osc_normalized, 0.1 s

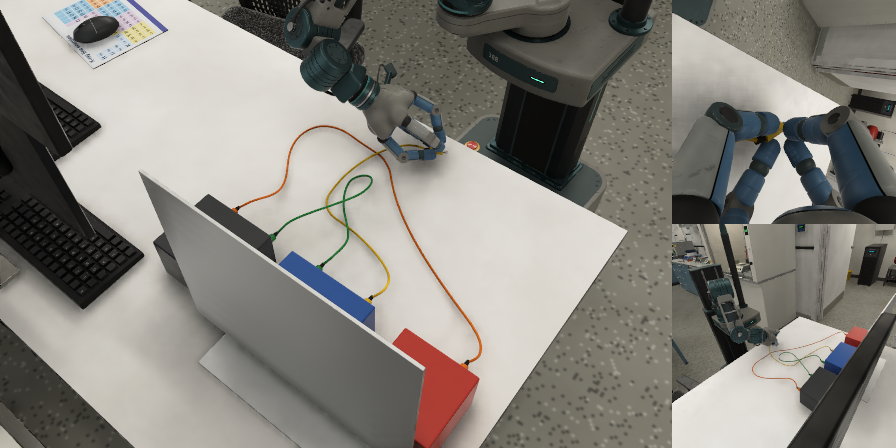R 468 52 43, -39 68 -62, 40 73 55, 13, tips 0 -19 157, 12 0 154, 0 13 154, -19 0 157. Camera 1213 536 994, -41 -42 -81, -68 73 -4

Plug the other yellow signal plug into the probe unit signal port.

[0.000, 0.000, 0.005, 0.000, 0.000, 0.000, 0.88, 0.000, 0.000, 0.000, 0.000, 0.000, 0.000, 0.000, 0.000, 0.000, 0.006, 0.000, -0.003]
